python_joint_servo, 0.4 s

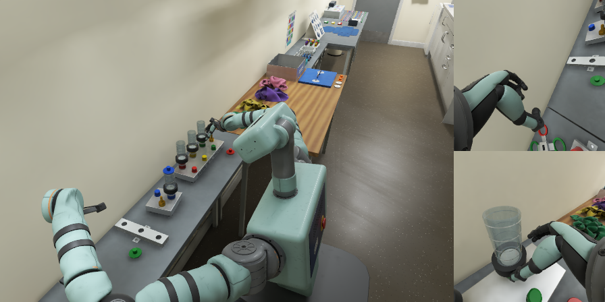R joints 65 91 -77 75 66 -27 117, 617 -594 902, 58 28 -77, 43 -90 0, 74, tips 10 -6 104, 17 80 106, 3 81 105. L joints 90 84 -59 95 119 -78 32, 575 294 1077, 0 0 -100, -90 44 0, 29, tips 13 -11 91, 13 -68 92, 5 -36 62. Torso joints 194. Base. Camera -53 687 1764, 33 -76 -56, -91 -41 2
right.servo_j([1.134, 1.582, -1.336, 1.304, 1.150, -0.474, 2.044])
right.gripper.move(0.074)
right.move_thumb(0.010, -0.006, 0.104)
right.move_index(0.017, 0.080, 0.106)
right.move_middle(0.003, 0.081, 0.105)
left.servo_j([1.577, 1.461, -1.029, 1.663, 2.076, -1.369, 0.553])
left.gripper.move(0.029)
left.move_thumb(0.013, -0.011, 0.091)
left.move_index(0.013, -0.068, 0.092)
left.move_middle(0.005, -0.036, 0.062)
torso.move(0.194)
base.move(0.000, 0.000, 0.000)

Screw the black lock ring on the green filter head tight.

right.servo_j([1.178, 1.529, -1.367, 1.247, 1.255, -0.429, 1.871])
right.gripper.move(0.058)
right.move_thumb(0.015, 0.001, 0.104)
left.servo_j([1.575, 1.458, -1.030, 1.662, 2.073, -1.367, 0.553])
left.move_thumb(0.013, -0.010, 0.091)
torso.move(0.195)
base.move(0.000, 0.000, 0.001)
